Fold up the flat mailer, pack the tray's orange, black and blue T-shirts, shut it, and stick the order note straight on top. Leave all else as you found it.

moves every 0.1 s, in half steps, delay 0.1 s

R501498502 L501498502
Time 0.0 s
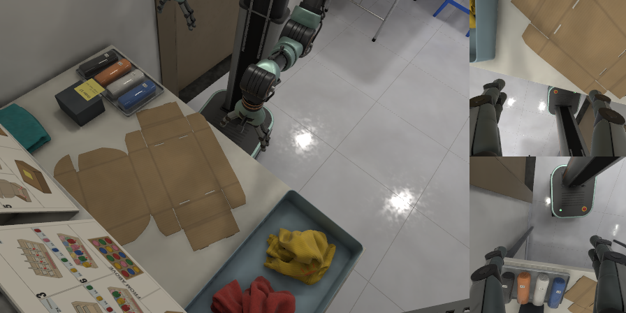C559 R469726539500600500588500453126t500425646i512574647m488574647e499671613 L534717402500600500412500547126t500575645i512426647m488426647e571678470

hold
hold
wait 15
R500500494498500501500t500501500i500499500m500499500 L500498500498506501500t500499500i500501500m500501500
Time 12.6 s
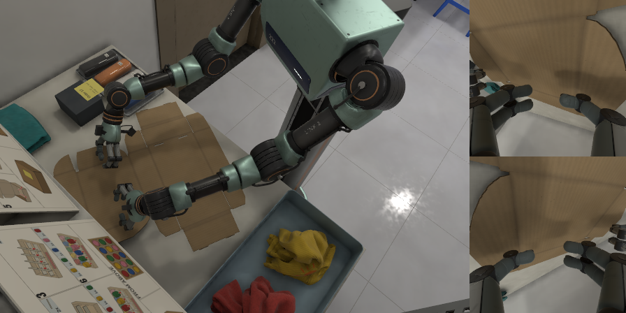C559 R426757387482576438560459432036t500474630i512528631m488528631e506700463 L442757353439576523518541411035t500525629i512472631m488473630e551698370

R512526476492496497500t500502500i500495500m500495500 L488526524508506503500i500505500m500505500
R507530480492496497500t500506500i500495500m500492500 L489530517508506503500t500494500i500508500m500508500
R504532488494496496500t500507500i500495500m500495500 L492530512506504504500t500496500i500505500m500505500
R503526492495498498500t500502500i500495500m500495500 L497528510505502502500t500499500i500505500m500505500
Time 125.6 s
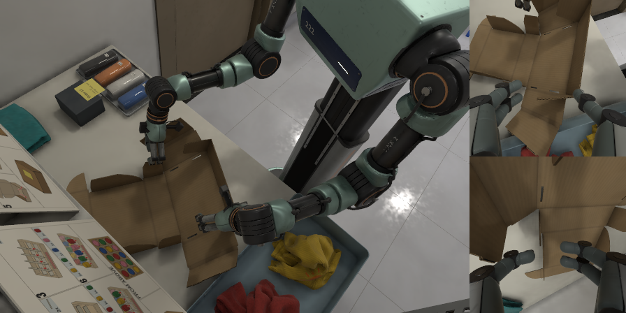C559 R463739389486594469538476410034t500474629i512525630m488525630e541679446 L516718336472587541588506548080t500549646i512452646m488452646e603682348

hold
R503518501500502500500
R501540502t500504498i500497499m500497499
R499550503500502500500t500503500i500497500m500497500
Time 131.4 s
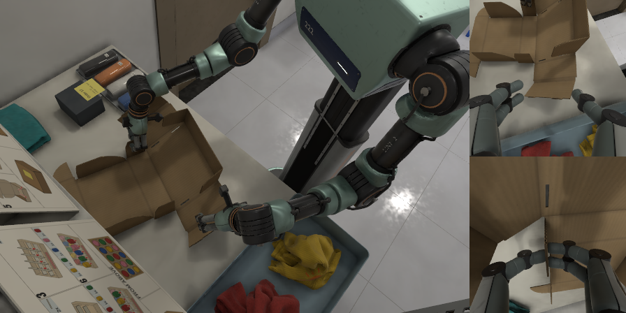C559 R446755408484597479549490414000t500491629i512506629m488506630e524676453 L516718337472587541588506548071t500544644i512457645m488457645e603682348

R512494504 Lt500495500i500503500m500504500
R521492509 Lt500500499i500500499m500500499
R527494513499502498500 Li500499500m500499500
R527494515 L503498503502498499500t500502499
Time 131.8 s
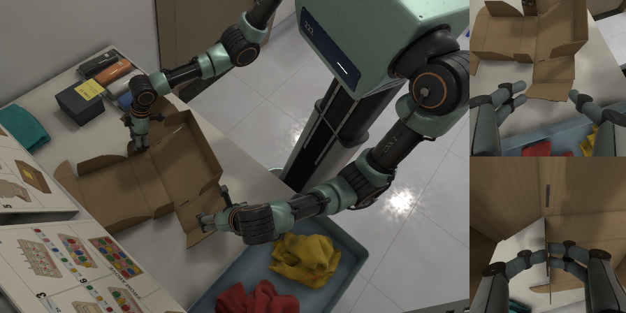C559 R449755409484597480548490413000t500491629i512506630m488506630e528678455 L516718337472587541588506548065t500541643i512460643m488460643e603682348

R527496513499500498500 L502500516515484488500i500499500m500499500
R526500511501498497500 L503504531529468474500
R526502511 L503504540537458468500
R525502510499500498500 L504502539537458468500
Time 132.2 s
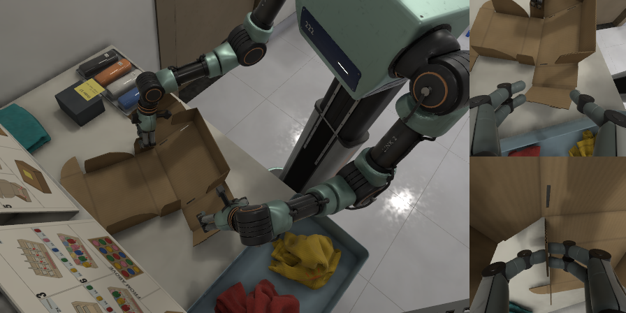C559 R454754412485597480548489413000t500491629i512506630m488506630e533679458 L516719341475584549579488560067t500543642i512458643m488458643e601682348

R528504511 L506502538539458468500
R526504511499498498500 L506504538539458468500
R526506511 L507504540539458468500
R526508511501500497500 L505504541537458468500
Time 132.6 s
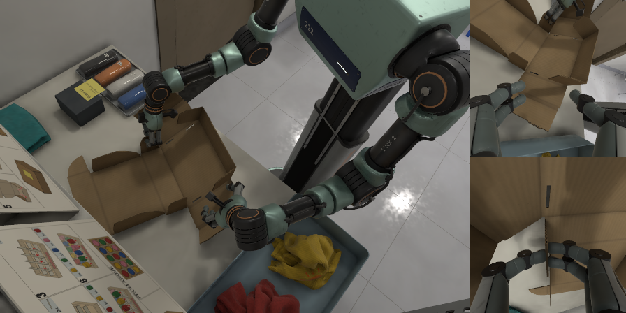C559 R459755414486597479548488413000t500491629i512506630m488506630e537681461 L517720349476573564551454572067t500543642i512458643m488458643e602682349

R528512511500500496500 L505504541537458468500
R528518511 L504504539537458468500
R528524513 L504504539537458468500
R529530514 L505506541539458468500
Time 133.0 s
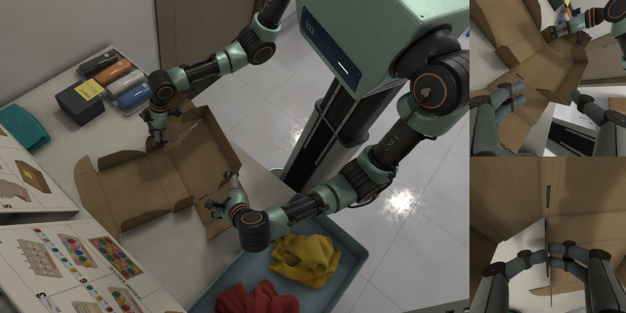C559 R462756415487597479548487413000t500491628i512506629m488506630e540681462 L518720358470560574515427566067t500543642i512458643m488458643e606682352

R532536516500500496500 L503508540537458468500
R534544517 L501510540535460469500
R532548517 L493516543523474481500
R529546514 L486522548512488491500
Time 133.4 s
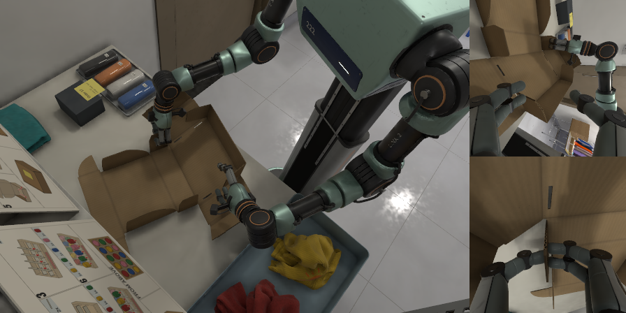C559 R466759417487597478548487413000t500491627i512507629m488506629e542682464 L518722366460548578481412544067t500543642i512458643m488458643e610683358

R525538514 L480524548
L481526544
L487516528
hold
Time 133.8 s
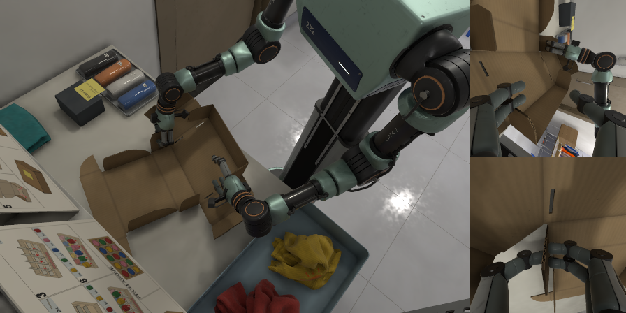C559 R467760417487596477548486413000t500491627i512507628m488507629e543682464 L514728375459546579479411541067t500543642i512458643m488458643e607682365

hold
hold
hold
hold
